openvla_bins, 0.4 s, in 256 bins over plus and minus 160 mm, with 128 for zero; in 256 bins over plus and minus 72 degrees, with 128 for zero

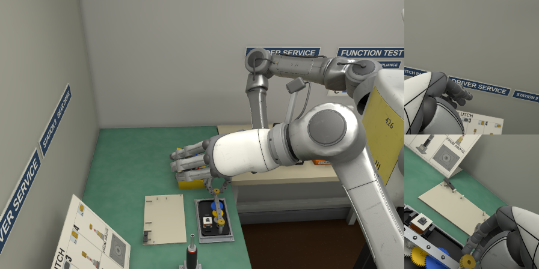R 55 209 1273, -8 81 57, -99 -1 -13, 17, tips 16 33 134, 26 66 135, 7 66 135, -11 47 61. L 11 36 625, -35 17 92, 91 -18 38, 104, tips 9 10 133, 25 -112 135, 7 -113 135, -11 -113 131. Camera 1776, 4 -82 -56

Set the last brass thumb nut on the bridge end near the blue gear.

128 132 130 127 128 127 4 128 128 128 128 128 128 128 128 128 128 128 128 128 128 128 128 128 128 255 128 128 128 128 128 128 128 128 128 128 128 128
